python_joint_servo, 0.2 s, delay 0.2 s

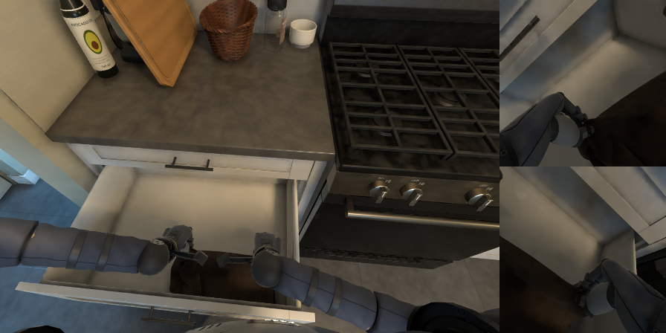R joints 4 21 -64 109 -15 -83 75, 309 -45 659, -14 1 -99, 98 -14 -14, 0, tips 14 35 124, 22 50 126, 2 49 126, -12 47 122, -28 49 110. L joints 55 47 -120 114 2 -58 102, 341 177 659, -14 2 -99, -98 14 14, 1, tips 22 -36 125, 22 -53 127, 5 -50 124, -13 -47 121, -28 -49 109. Torso joints 694. Base. Camera 123 -4 1395, 58 -3 -81, -5 -100 0
right.servo_j([0.067, 0.374, -1.119, 1.896, -0.265, -1.448, 1.306])
right.gripper.move(0.000)
right.move_thumb(0.014, 0.035, 0.124)
right.move_index(0.022, 0.050, 0.126)
right.move_middle(0.002, 0.049, 0.126)
right.move_ring(-0.012, 0.047, 0.122)
right.move_little(-0.028, 0.049, 0.110)
left.servo_j([0.966, 0.817, -2.100, 1.988, 0.038, -1.012, 1.786])
left.gripper.move(0.001)
left.move_thumb(0.022, -0.036, 0.125)
left.move_index(0.022, -0.053, 0.127)
left.move_middle(0.005, -0.050, 0.124)
left.move_ring(-0.013, -0.047, 0.121)
left.move_little(-0.028, -0.049, 0.109)
torso.move(0.694)
base.move(0.000, 0.000, 0.000)

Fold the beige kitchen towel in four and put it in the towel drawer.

right.servo_j([0.151, 0.334, -1.069, 1.657, -0.196, -1.268, 1.281])
right.move_thumb(0.019, 0.068, 0.109)
right.move_index(0.019, 0.030, 0.115)
right.move_middle(0.005, 0.039, 0.120)
right.move_little(-0.027, 0.050, 0.110)
left.servo_j([0.958, 0.688, -2.074, 1.712, 0.110, -0.853, 1.769])
left.gripper.move(0.000)
left.move_thumb(0.019, -0.070, 0.108)
left.move_index(0.019, -0.032, 0.116)
left.move_middle(0.005, -0.043, 0.120)
base.move(0.000, 0.000, -0.001)
